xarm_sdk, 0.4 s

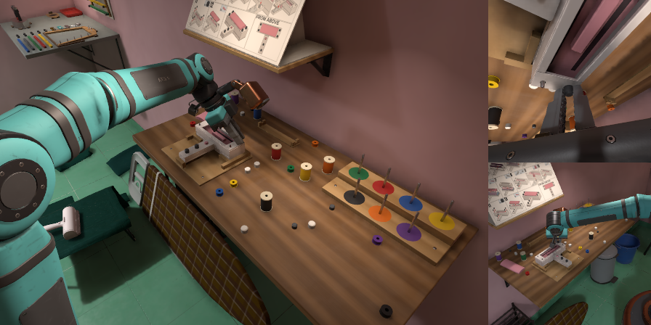R 697 243 69, 31 -40 -86, 79 61 0, 12. Camera 214 -334 588, 51 59 -63, 74 -67 -3
arm.set_servo_cartesian([696.8, 243.1, 69.3, 179.9, 30.5, 127.7])
arm.set_gripper_position(91)

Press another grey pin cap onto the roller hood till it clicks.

arm.set_servo_cartesian([697.6, 243.2, 68.6, 180.2, 29.9, 127.8])
arm.set_gripper_position(206)
